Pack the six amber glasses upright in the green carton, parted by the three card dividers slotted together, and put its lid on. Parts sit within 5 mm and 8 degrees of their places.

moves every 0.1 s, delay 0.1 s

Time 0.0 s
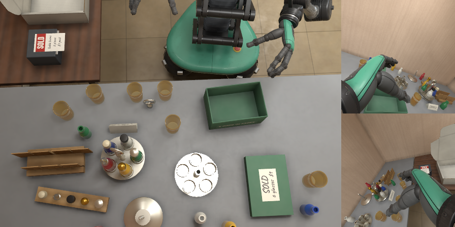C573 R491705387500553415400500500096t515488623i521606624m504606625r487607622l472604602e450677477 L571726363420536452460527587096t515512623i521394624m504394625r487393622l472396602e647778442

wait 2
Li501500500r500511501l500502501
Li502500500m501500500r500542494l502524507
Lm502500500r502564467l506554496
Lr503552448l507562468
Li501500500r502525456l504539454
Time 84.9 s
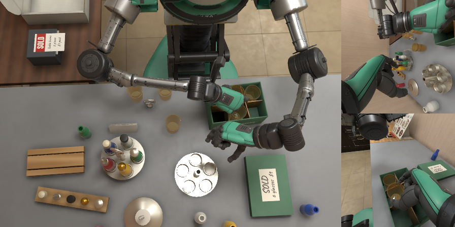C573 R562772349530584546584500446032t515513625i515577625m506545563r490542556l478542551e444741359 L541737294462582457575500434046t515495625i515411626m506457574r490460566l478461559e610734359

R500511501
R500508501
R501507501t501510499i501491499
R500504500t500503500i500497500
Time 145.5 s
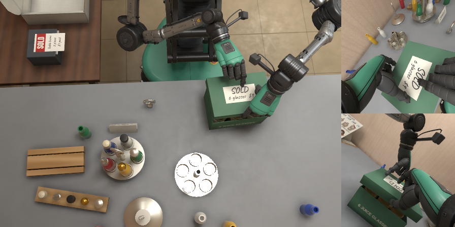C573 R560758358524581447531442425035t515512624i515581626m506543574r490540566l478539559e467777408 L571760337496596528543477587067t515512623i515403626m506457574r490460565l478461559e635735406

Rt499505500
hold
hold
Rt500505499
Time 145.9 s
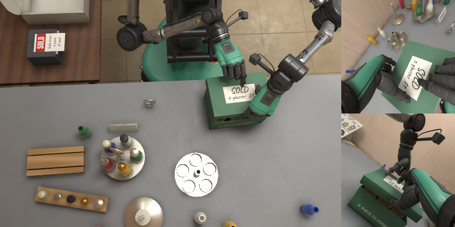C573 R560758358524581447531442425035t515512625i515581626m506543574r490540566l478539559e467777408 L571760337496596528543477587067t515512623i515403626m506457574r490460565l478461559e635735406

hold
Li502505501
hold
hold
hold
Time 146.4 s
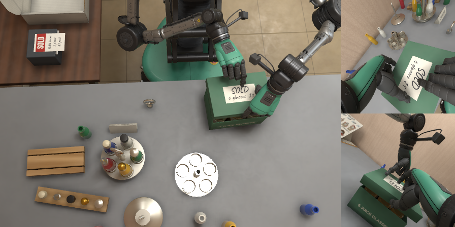C573 R560758358524581447531442425035t515512624i515581626m506543574r490540566l478539559e467777408 L571760337496596528544477587067t515512623i516403626m506457574r490460565l478461559e635735406

Rt499505500
hold
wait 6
Rt500506501
hold
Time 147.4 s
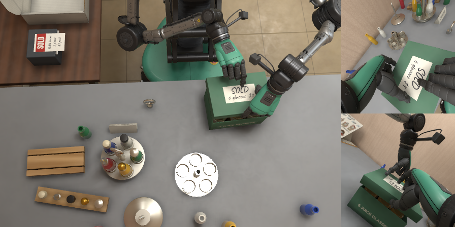C573 R560758358524581447531442425035t515512624i515581626m506543574r490540566l478539559e467777408 L571760337496596528544477587067t515512623i516403626m506457574r490460565l478461559e635735406

Li501505501
Rt499506500
hold
Rt499506499
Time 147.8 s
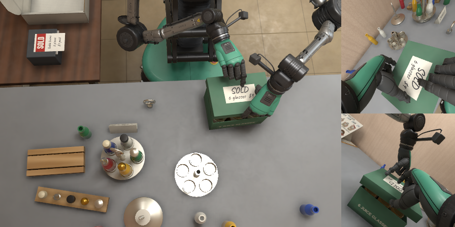C573 R560758358524581447531442425035t515512625i515581626m506543574r490540566l478539559e467777408 L571760337496596528543477587068t515512623i516403626m506457574r490460565l478461559e635735406

hold
hold
hold
Rt499505499
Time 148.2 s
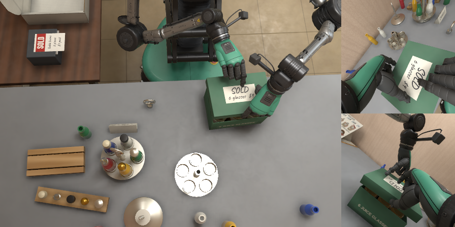C573 R560758358524581447531442425035t515513625i515581626m506543574r490540566l478539559e467777408 L571760337496596527543477587068t515512623i516403626m506457574r490460565l478461559e635735406

hold
hold
Li501506501
hold
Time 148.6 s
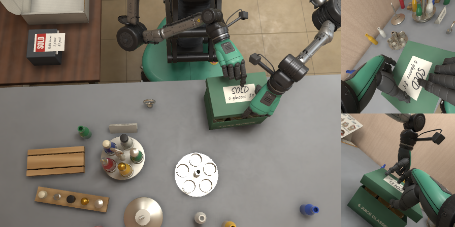C573 R560758358524581447531442425035t515513624i515581626m506543574r490540566l478539559e467777408 L571760337496596528543477587068t515512623i516403626m506457574r490460565l478461559e635735406

hold
Rt499505500
hold
hold
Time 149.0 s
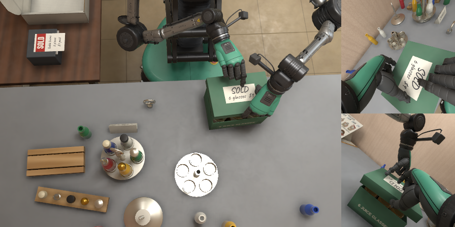C573 R560758358524581447531442425035t515512624i515581626m506543574r490540566l478539559e467777408 L571760337496596528543477587067t515512623i515404626m506457574r490460565l478461559e635735406

hold
hold
hold
hold
hold
hold
Rt499506500
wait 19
Rt500506500
hold
hold
hold
hold
hold
hold
hold
hold
hold
hold
hold
hold
Rt499505500
Rt499505499
hold
hold
hold
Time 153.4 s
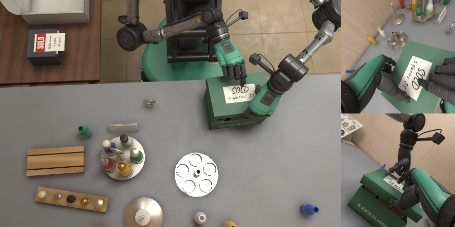C573 R560758358524581447531442425035t515512624i515581626m506543574r490540566l478539559e467777408 L571760337496596528543477587067t515512623i515404626m506457574r490460565l478461559e635735406

hold
hold
Rt499505500
hold
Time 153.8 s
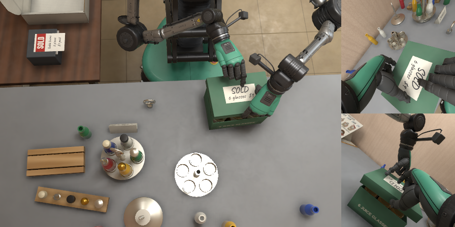C573 R560758358524581447531442425035t515512624i515581626m506543574r490540566l478539559e467777408 L571760337496596528543477587067t515512623i515404626m506457574r490460565l478461559e635735406

hold
hold
hold
hold
hold
hold
Rt499506500
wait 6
Li502505502
hold
hold
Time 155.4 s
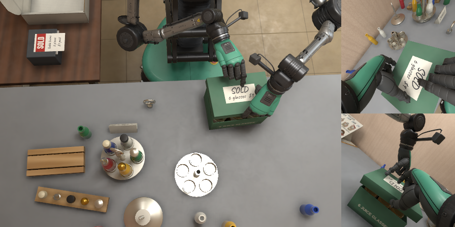C573 R560758358524581447531442425035t515513624i515581626m506543574r490540566l478539559e467777408 L571760337496596528543477587068t515512623i516403626m506457574r490460565l478461559e635735406

Li501506501
Li501505501
hold
Li501504501
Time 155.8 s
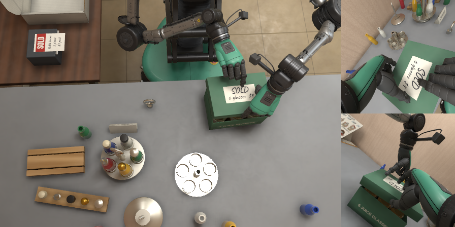C573 R560758358524581447531442425035t515512624i515581626m506543574r490540566l478539559e467777408 L571760337496596528543477587068t515512623i516403626m506457574r490460565l478461559e635735406

Li501504501
Li501503500
hold
hold
